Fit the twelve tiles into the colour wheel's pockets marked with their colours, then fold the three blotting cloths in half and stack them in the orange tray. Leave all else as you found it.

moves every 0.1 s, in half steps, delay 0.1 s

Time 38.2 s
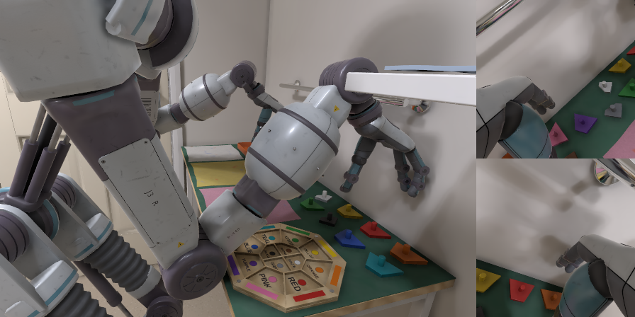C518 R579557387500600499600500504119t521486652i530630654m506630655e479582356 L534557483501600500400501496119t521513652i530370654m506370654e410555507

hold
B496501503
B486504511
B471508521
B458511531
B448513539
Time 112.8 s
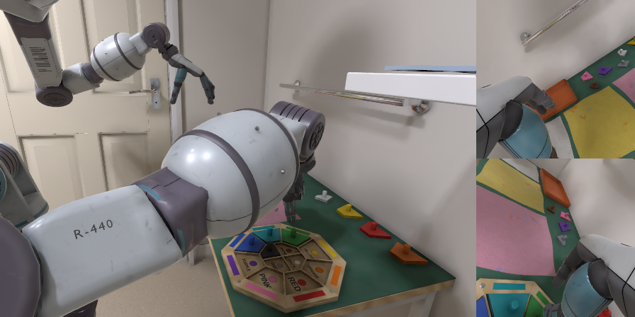C518 R536576394515599497527498596018t522531653i523584655m509555593e452535282 L457527511501600500404501472119t521514652i530370654m506370654e327519510

R566502545495518486500
R565502543495518486500
R565502543495518486500
R565502543495518486500
R566502545495518486500
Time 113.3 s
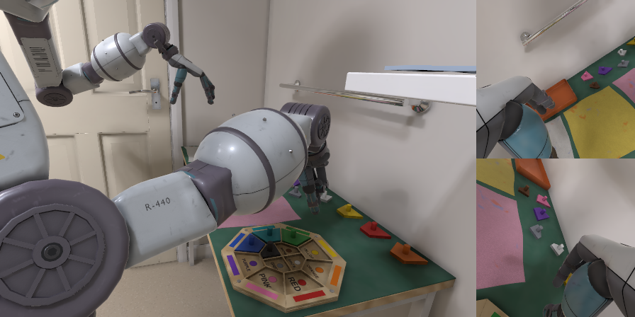C518 R554576405524597490543499590018t522531653i523584655m509555593e458538301 L457527511500600500404501472119t521514652i530370654m506370654e327519510

R566504545495518486500
R565502543495518486500
R565504543497516488500
R565508541497514490500
R559512538
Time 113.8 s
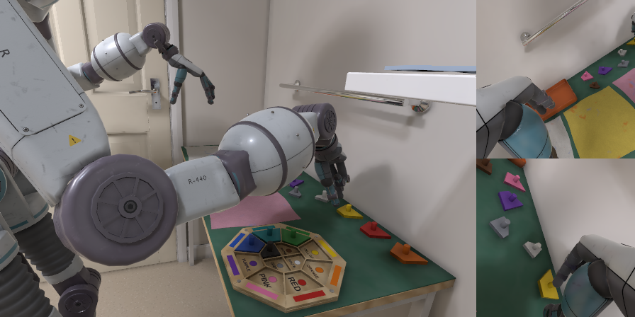C518 R572577416531594482556497583018t522531653i523584655m509555593e464538320 L457527511500600500404501472119t521514652i530370654m506370654e327519510

R550514530
R536512519500500496500
R523508510
R508504505
R504500502
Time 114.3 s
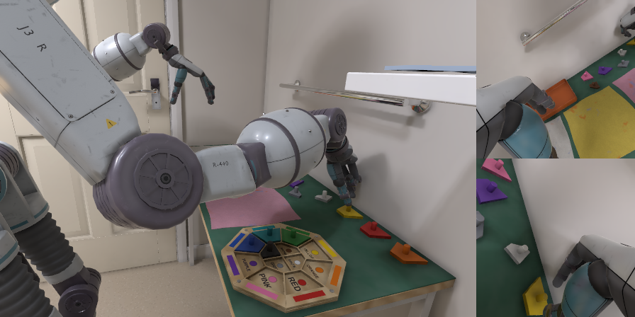C518 R582580422532593480558497581017t522531653i523584655m509554592e470535331 L457527511500600500404501472119t521514652i530370654m506370654e327519510

hold
hold
R502500500500496500500m499500501
R500502498500492500500
R500502498498482498500
R500502498498472498500
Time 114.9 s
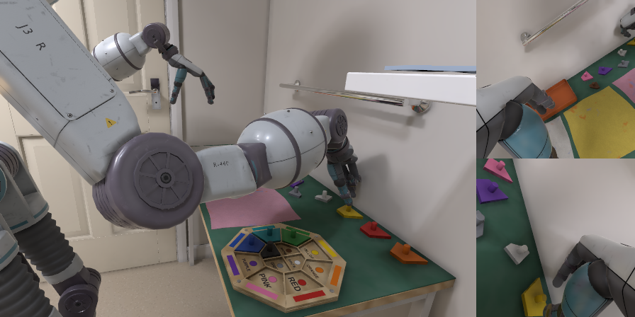C518 R583580422534592482556496583017t522531653i523584655m508554593e471534330 L457527511501600500404501472119t521514652i530370654m506370654e327519510

R502502496498470496500
R500504494498470496500
R498504496500476498500
R502498498500486500500
hold
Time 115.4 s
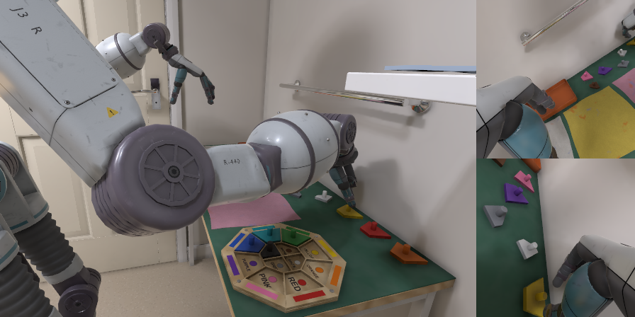C518 R583580422541591489534497594017t522531653i523584655m508554593e475531323 L457527511501600500404501472119t521514652i530370654m506370654e327519510

R500500500500498500500
hold
hold
hold
R500502500
R500506500
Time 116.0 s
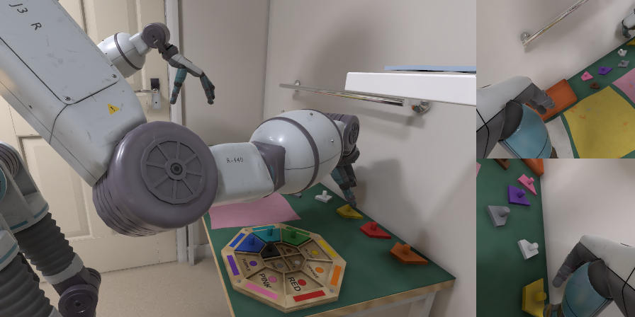C518 R583580422541591490531497595017t522531653i523584655m508554593e476530322 L457527511501600500404501472119t521514652i530370654m506370654e327519510

R500508500
R500510500
R500510500
R498510500
R498510500
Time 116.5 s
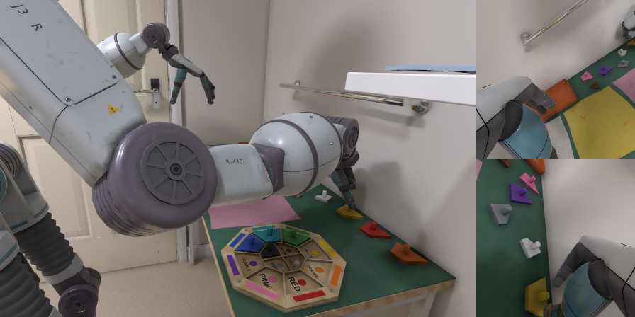C518 R583582422541591490531497595017t522531653i523584655m508554593e476530322 L457527511501600500404501472119t521514652i530370654m506370654e327519510

R500510500
R500510500
R500508502
R500510500500498500500
R500510500
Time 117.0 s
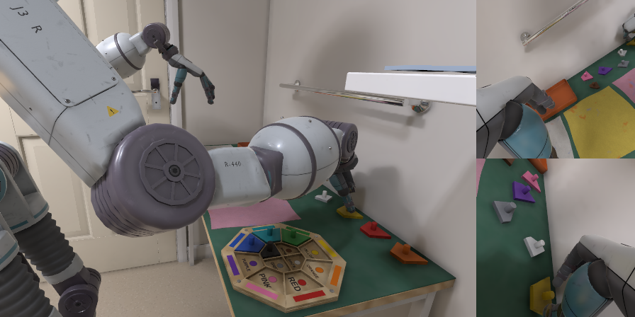C518 R583585422541591490531497595017t522531653i523584655m508554593e475531323 L457527511501600500404501472119t521514652i530370654m506370654e327519510

R500508500
R498506500
hold
R500500500
hold
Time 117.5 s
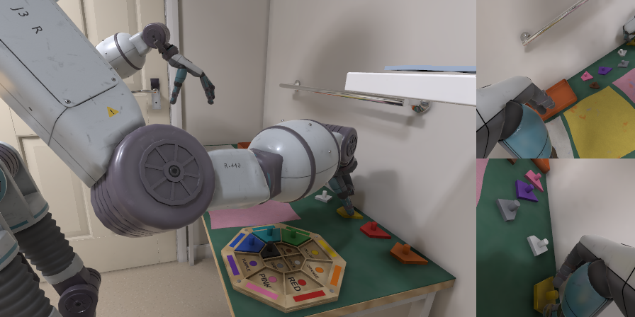C518 R582587422541591490530497595017t522531653i523584655m508554593e475531323 L457527511501600500404501472119t521514652i530370654m506370654e327519510

hold
Rt500501500i500499500
Rt500504500i500496500
hold
Rt500504500i500496500
Rt499503500i500496500
Rt499503500i500496500
Rt500503500i501495500
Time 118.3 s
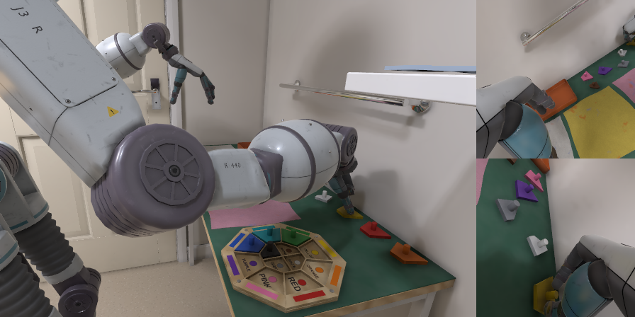C518 R582587422541591490530497595010t522536653i523579655m508554593e475531323 L457527511501600500404501472119t521514652i530370654m506370654e327519510

Rt500503500i500495500
Rt500503500i500495500
Rt500503500i500495500
Rt500503500i501495500
Rt500501500i500499500
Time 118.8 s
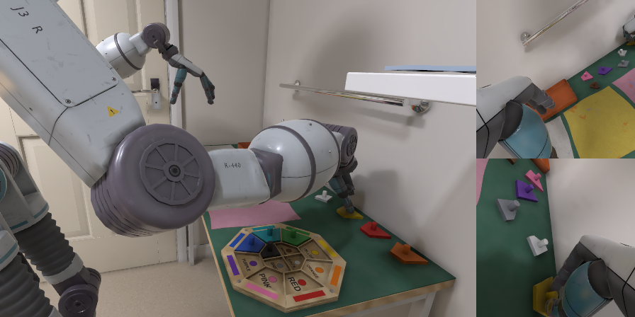C518 R582587422541591490530497595002t521540653i524572655m508554593e475531323 L457527511501600500404501472119t521514652i530370654m506370654e327519510

Rt501503499i501496498m501500499
Rt501507498i501492497m501500496
Rt501511497i502488496
Ri502489497m500500496
Rm500500496
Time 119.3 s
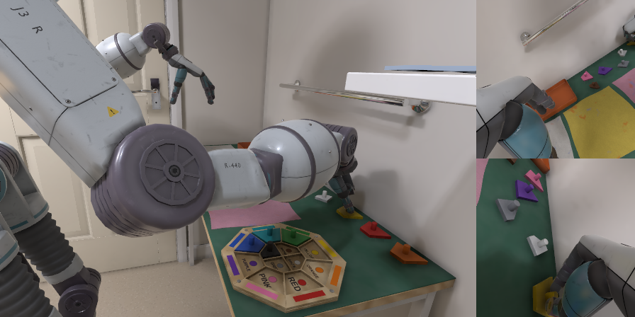C518 R582587422541591490530497595000t522542653i524570655m509554590e475531323 L457527511501600500404501472119t521514652i530370654m506370654e327519510

Rm500500496
Rt501511497m500500496
Rm500500496
hold
Rm500500496
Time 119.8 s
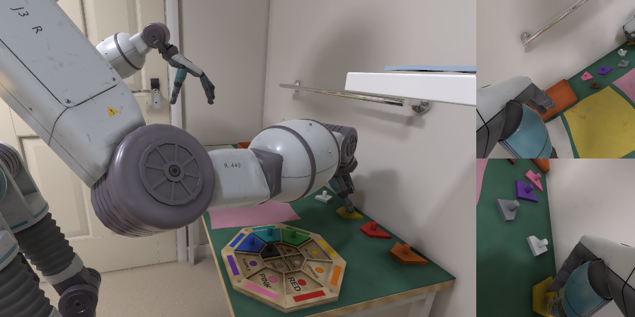C518 R582587422541591490530497595000t522542653i525570655m509554583e475531323 L457527511501600500404501472119t521514652i530370654m506370654e327519510

hold
hold
R500492500m500501498
R500482500
R500464500
